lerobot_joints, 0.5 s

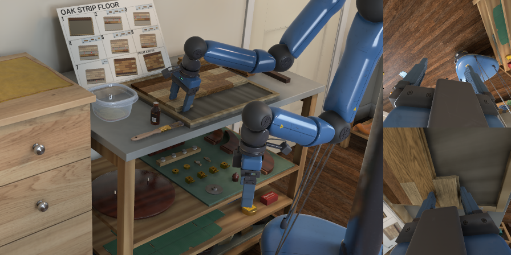R joints -22 28 77 -14 -99 153, 603 -60 837, 19 -19 -96, -69 67 -27, 62. L joints 39 7 108 0 -115 -39, 381 457 828, 0 0 -100, 0 -100 0, 94. Torso joints 641. Base. Camera 501 1690 1626, 3 -89 -45, -100 -7 7
{"right_j1.pos": -22.2, "right_j2.pos": 28.2, "right_j3.pos": 77.4, "right_j4.pos": -14.4, "right_j5.pos": -99.2, "right_j6.pos": 153.4, "right_grip.pos": 66, "left_j1.pos": 38.7, "left_j2.pos": 7.2, "left_j3.pos": 108.0, "left_j4.pos": 0.0, "left_j5.pos": -115.1, "left_j6.pos": -38.7, "left_grip.pos": 100, "t1.pos": 641.0, "forward.pos": 0.0, "left.pos": 0.0, "turn_left.pos": 0.0}

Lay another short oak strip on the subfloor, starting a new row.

{"right_j1.pos": -23.4, "right_j2.pos": 27.8, "right_j3.pos": 79.5, "right_j4.pos": -15.2, "right_j5.pos": -101.1, "right_j6.pos": 153.9, "right_grip.pos": 78, "left_j1.pos": 38.7, "left_j2.pos": 7.2, "left_j3.pos": 108.0, "left_j4.pos": 0.0, "left_j5.pos": -115.1, "left_j6.pos": -38.7, "left_grip.pos": 100, "t1.pos": 641.0, "forward.pos": 0.1, "left.pos": -0.1, "turn_left.pos": 0.0}
